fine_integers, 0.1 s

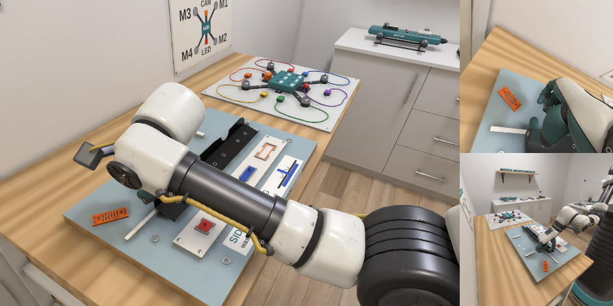R 619 -252 70, 1 4 -100, 89 -45 0, 16, tips 17 25 106, 17 69 107, 6 44 75, -10 41 66, -21 39 60. Base. Camera 337 51 459, 26 -75 -61, -93 -36 4
61855,-25233,7045,-26531,-16336,-516,1579,1723,2523,10648,1718,6855,10742,639,4351,7465,-993,4053,6643,-2131,3912,5970,0,0,0

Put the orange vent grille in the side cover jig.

64573,-22512,6154,-28524,-12623,-554,1545,1701,2559,10692,1654,6873,10767,639,4353,7477,-997,4052,6650,-2065,3872,5917,0,2,1
